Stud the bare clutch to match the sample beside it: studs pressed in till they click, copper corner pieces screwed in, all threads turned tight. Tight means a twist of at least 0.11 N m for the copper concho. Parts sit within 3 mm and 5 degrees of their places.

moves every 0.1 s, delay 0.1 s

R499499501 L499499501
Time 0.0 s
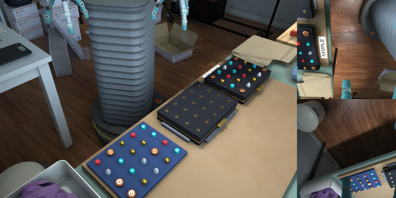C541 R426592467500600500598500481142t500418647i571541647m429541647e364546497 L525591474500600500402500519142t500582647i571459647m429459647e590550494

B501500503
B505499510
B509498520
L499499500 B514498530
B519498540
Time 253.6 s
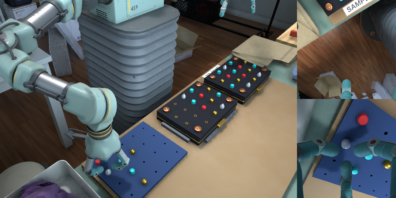C541 R468651349500600501570500571024t500480632i517510632m482510632e407575381 L589591500500600500429500430142t500582647i571459647m429459647e609550565

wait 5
R501498502
hold
hold
hold
hold
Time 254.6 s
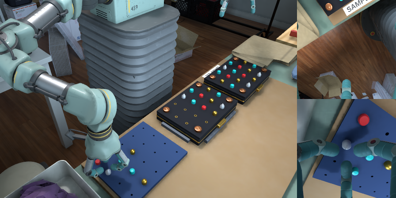C541 R468651349500600500570500571024t500480632i517510632m482510632e408575381 L589591500500600500429500430142t500582647i571459647m429459647e609550565

R500507501
R500515501
R500519501
R500516501
R499512501
R499507501t500505500i497498500m503498500
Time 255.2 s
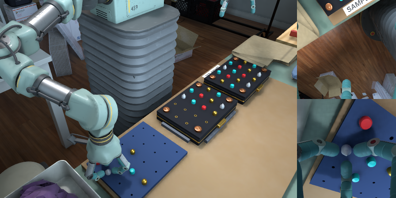C541 R469657349500600501570500571024t500480632i517510632m482510632e409577381 L589591500500600500429500430142t500582647i571459647m429459647e609550565

R499505501m504498500
R500503501t500505500i496498500m504498500
Rt500504500i496498500m504498500
R500501501t500504500i496498500m504498500
Ri496498500m504498500
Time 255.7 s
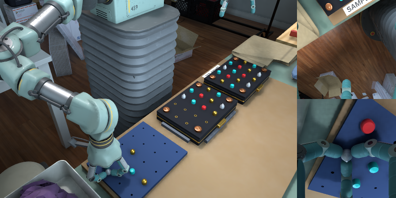C541 R469659349500600500570500571014t500486632i513508632m487508632e409578381 L589591500500600500429500430142t500582647i571459647m429459647e609550565

Rt500500499i499499499m502499499
Rt500502498i496498497m504497497
Rt500504497i494496495m507496495
Rt500504497
Rm506497496
Rt500503498i495497497m505497497
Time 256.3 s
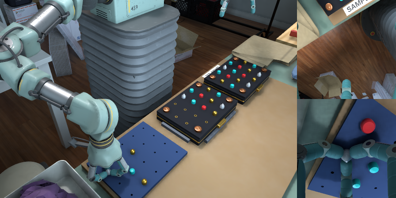C541 R469659349500600500570500571011t500487631i512507631m488507631e409578381 L589591500500600500429500430142t500582647i571459647m429459647e609550565

R499497501t500502499i496498498m504498498
R499494501m503498498
R499490501i497499498
R500484501t500501500i498499499m502499499
R501475501
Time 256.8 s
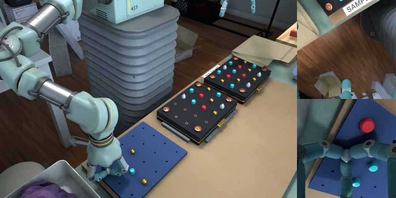C541 R469657349500600500570500571012t500486632i512507632m488507632e409577381 L589591500500600500429500430142t500582647i571459647m429459647e609550565

R504467503
R517462511500497500500
R532463520500494500500
R547472529500492500500
R557483534500491500500
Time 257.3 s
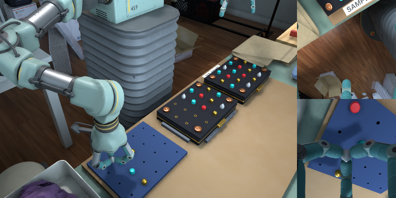C541 R476645354500600500567500574012t500486632i512507632m487507632e412574379 L589591500500600500429500430142t500582647i571459647m429459647e609550565

R562492538500490500500
R564497539500490500500e555506488
R564498539500490500500
R564498539500490499500
R564498539500491499500
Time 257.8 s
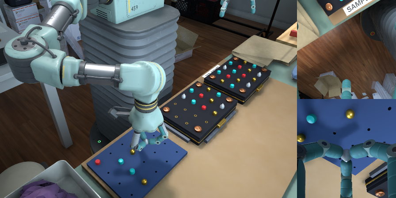C541 R502643367500600500556500583012t500486632i512507632m487507632e432576374 L589591500500600500429500430142t500582647i571459647m429459647e609550565

R563499539500491499500
R564499539500491500500
R563499539500490500500
R560498537500490500500
R555498534500490499500
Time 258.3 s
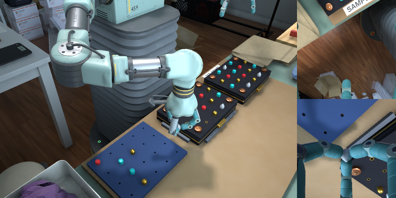C541 R527643381500600500545500589012t500486632i512507632m487507632e457578374 L589591500500600500429500430142t500582647i571459647m429459647e609550565

R549499530500490499500
R542500527500491499500
R536501522500491500500
R529501519500491500500
R523502514500490500500
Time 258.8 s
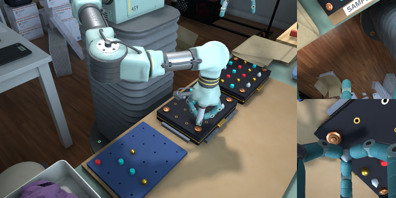C541 R545644391500600500533500594012t500486632i512507632m487507632e475579379 L589591500500600500429500430142t500582647i571459647m429459647e609550565

R516502511500491499500
R510501506500493499500
R504500503
hold
hold
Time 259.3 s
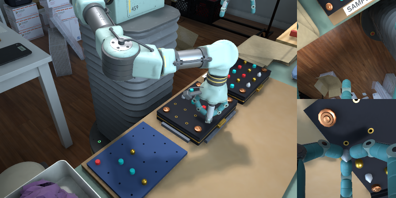C541 R550644393500600500525500597012t500486632i512507632m487507632e480579381 L589591500500600500429500430142t500582647i571459647m429459647e609550565

hold
hold
hold
R497499500
R497499499
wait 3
R499506500t500503498i497499498m503498498
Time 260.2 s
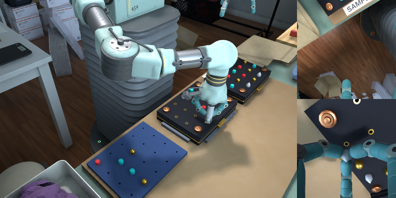C541 R549644393500600500525500597012t500486632i512507632m487507632e480579381 L589591500500600500429500430142t500582647i571459647m429459647e609550565

R499513501t500504497i495497497m505496497
R499517501m505496496
R499516501t500505497i494496496m506496496
R499512500
R499508500i494497497
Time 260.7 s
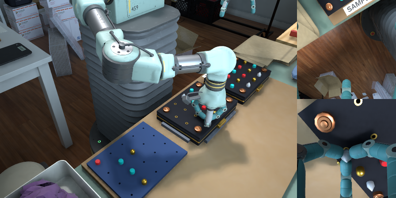C541 R549650393500600500525499597011t500487631i512507632m488506632e480583381 L589591500500600500429500430142t500582647i571459647m429459647e609550565

hold
hold
R498500500
hold
hold
hold
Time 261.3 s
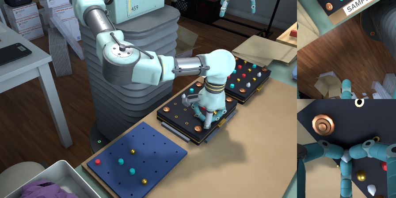C541 R549651393500600500525500597011t500487631i512507632m488506632e480583382 L589591500500600500429500430142t500582647i571459647m429459647e609550565

Rt500503498i496497497m505497497
Rt500501499i498499499m502499499
Rt500499500i501500500m499500500
Rt500498500i502501500m498501500
Rt500498500i502501500m498501500
Rt500498500
R499498500i501501500
R499495500
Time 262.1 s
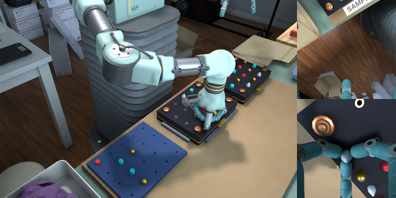C541 R549651393500600500525500597017t500483632i514508632m485508632e480584382 L589591500500600500429500430142t500582647i571459647m429459647e609550565

R499491501t500504501i497498501m503499501
Rm504499501
Rt500504501i496498501
Ri495498500m505498500
R499498500t500500499i499500499m501499499
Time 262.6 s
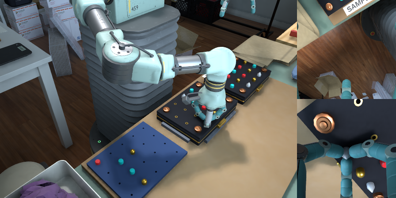C541 R549649393500600500525500597010t500487633i511506633m488507633e480582381 L589591500500600500429500430142t500582647i571459647m429459647e609550565

Rt500503497i495497496m505497496
Rt500505497i494497495m506497495
R498501500m506497496
R498504500t500506497i494496496m506496496
R497510501i493495495m507495495
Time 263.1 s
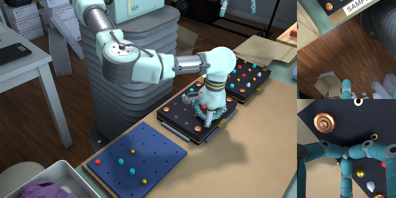C541 R549649393500600500525500597010t500487633i511506633m489507633e480582381 L589591500500600500429500430142t500582647i571459647m429459647e609550565

R496516501t500507496i492495495m508495495
R496517501
R496515501500500501500t500508496i491495494m510494494
Rt500508496i490494494m511494494
hold
Rt500509495i489493493m512493493
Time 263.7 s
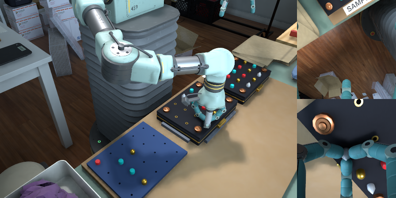C541 R549651393501600500525500597010t500486632i511506631m488507632e480583381 L589591500500600500429500430142t500582647i571459647m429459647e609550564

hold
R497512501t500508496i490494494m510494494
R497504500t500503499i496498499m504498499
R498495499t500499500i501500500m500500501
R494485497t500498500i502501500m498501500
R487477494t500496500i503502500m497502500
R469477487t500495500i504503500m496502499
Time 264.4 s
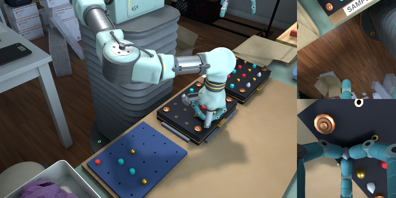C541 R548648393500600500525500597014t500485632i512507631m487508632e479581381 L589591500500600500429500430142t500582647i571459647m429459647e609550565

R452483481t500496500i505503500m496502500
R439492475t500497501i504502501
R434496471m498501501
R433498470
R433499470
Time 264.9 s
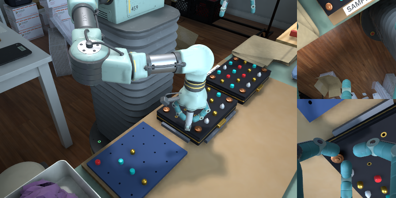C541 R527644384500600500525500597023t500480633i517510632m483510632e457578374 L589591500500600500429500430142t500582647i571459647m429459647e609550565

R432499471
R433499471
R436499473
R441500475
R448504478
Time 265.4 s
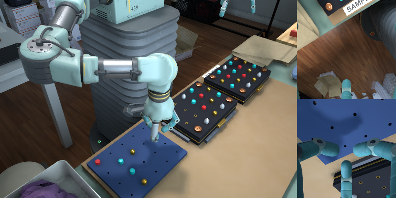C541 R501644373500600500525500597024t500480633i517510632m483510633e431575374 L589591500500600500429500430142t500582647i571459647m429459647e609550565

R455508481
R465512485
R473515489
R481515492
R487513495
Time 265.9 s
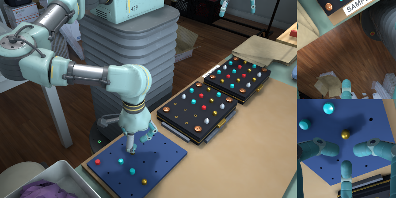C541 R487649368500600500525500597024t500480633i517510632m483510633e419576377 L589591500500600500429500430142t500582647i571459647m429459647e609550565

R493509498
hold
hold
hold
hold
hold
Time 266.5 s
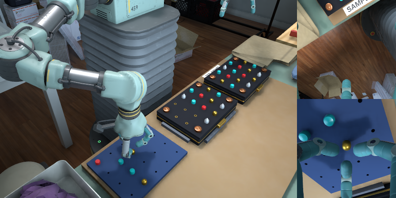C541 R486651367500600500525500597024t500480633i517510632m483510633e418576377 L589591500500600500429500430142t500582647i571459647m429459647e609550565

hold
hold
R500498502
hold
hold
R500499501
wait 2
R500507500
R500514500
R499518500
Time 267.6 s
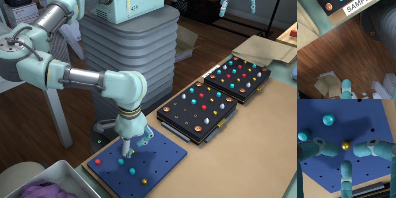C541 R486652367500600500525500597024t500480633i517510632m483510633e418577377 L589591500500600500429500430142t500582647i571459647m429459647e609550565

R499516501
R499512501
R500508501t500505500i497498500m504498500
R500505501t500506500i496498500
R500503501i496498500m504498500
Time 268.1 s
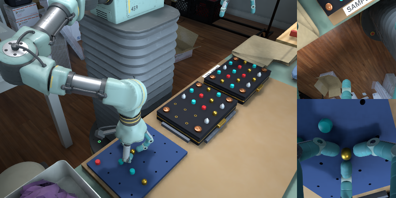C541 R486658367500600500525500597020t500482633i516509633m484509633e419580377 L589591500500600500429500430142t500582647i571459647m429459647e609550565

R499502501t500505500i496498500m504497500
Rt500504500i496498500m504497500
R499501501t500501500i496497500m502499500
Rt500500499i498499499m502499499
Rt500502497i496498496m505498496
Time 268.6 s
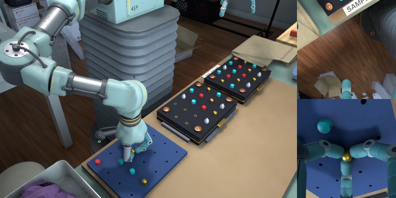C541 R486659367500600500525500597011t500487633i512507633m487507633e419580377 L589591500500600500429500430142t500582647i571459647m429459647e609550565

Rt500505497i494497495m507496495
R499501500t500505497
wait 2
R499498500t500504498
R499495500
R499490500
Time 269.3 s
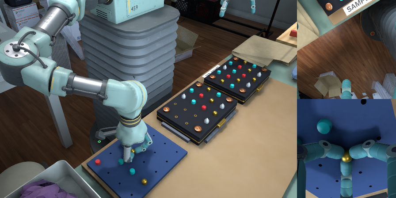C541 R486659367500600500525500597010t500487632i512507632m488507632e419580377 L589591500500600500429500430142t500582647i571459647m429459647e609550565

R499484501
R500476502
R503468504
R515462511
R528462519e525486492
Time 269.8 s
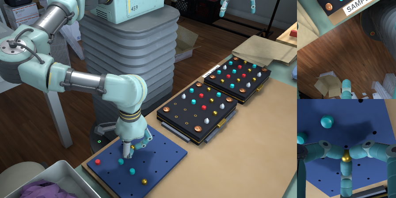C541 R486651368500600500525500597010t500487632i512507632m488507632e418576377 L589591500500600500429500430142t500582647i571459647m429459647e609550565

R543471529
R551483535
R556492539
R558497540
R559498541
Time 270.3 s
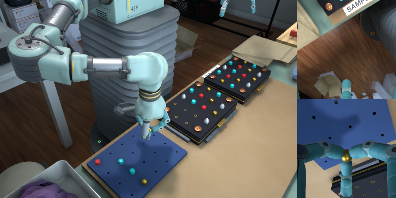C541 R504643378500600500525500597010t500487632i512507632m488507632e437576373 L589591500500600500429500430142t500582647i571459647m429459647e609550565

R558499541
R555499539
R551499536
R545499532
R539499527
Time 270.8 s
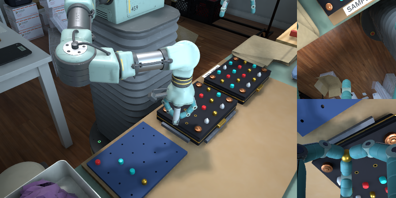C541 R527643393500600500525500597010t500487632i512507632m488507632e461579375 L589591500500600500429500430142t500582647i571459647m429459647e609550565

R533500523
R527501519
R521502515
R515503511
R508502507
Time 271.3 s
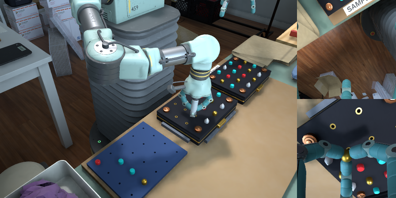C541 R539644400500600500525500597010t500487632i512507632m488507632e473580378 L589591500500600500429500430142t500582647i571459647m429459647e609550565

hold
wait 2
R499499500
hold
R499503500
R498509500
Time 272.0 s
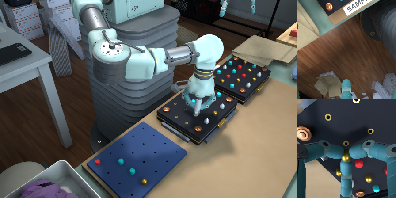C541 R541645402500600500525500597010t500487632i512507632m488507632e475581379 L589591500500600500429500430142t500582647i571459647m429459647e609550565

R498514500
R498515500
R499513500
R499510500
R499506500
